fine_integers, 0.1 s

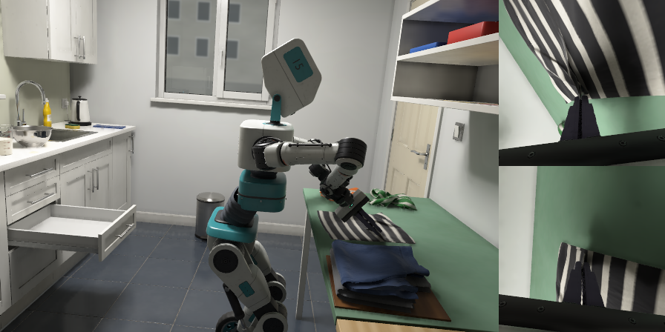R 493 -148 834, 76 2 -64, -64 -2 -76, 4. L 473 139 834, 76 2 -64, -62 32 -72, 3. Base. Camera 61 -1625 1353, -5 98 -20, 100 6 7
49326,-14810,83434,-17233,16743,-7755,373,47342,13890,83366,-13776,19047,-6144,253,0,0,0

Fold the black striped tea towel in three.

49536,-14794,83376,-17208,16744,-7777,1758,47545,13855,83470,-13798,19036,-6150,2153,-14,0,0
